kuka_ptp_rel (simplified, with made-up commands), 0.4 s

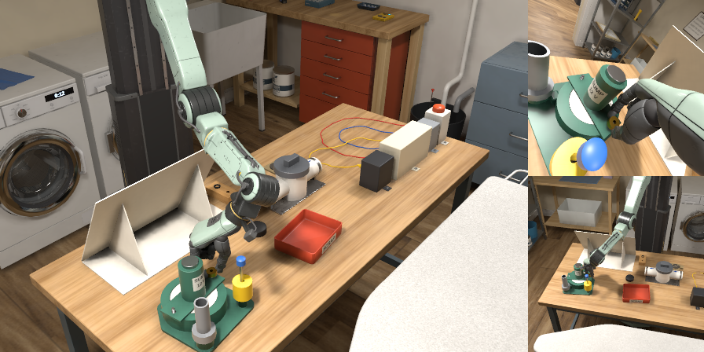R joints 2 32 53 -31 -105 121, 606 -135 925, 1 0 -100, -60 -80 -1, 3, tips 8 41 148, 32 72 151, 8 54 84, -14 50 74. Torso joints 831. Base. Camera 1539 -531 1819, -73 43 -53, 51 86 -1

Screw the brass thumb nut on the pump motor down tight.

PTP_REL {A1 0.01, A2 0.06, A3 -0.14, A4 0.01, A5 0.05, A6 0.03}
GRIP(0.0)
SET_thumb({thumb_x 7.4, thumb_y -0.5, thumb_z -0.6})
SET_index({index_x -6.0, index_y 1.2, index_z 0.4})
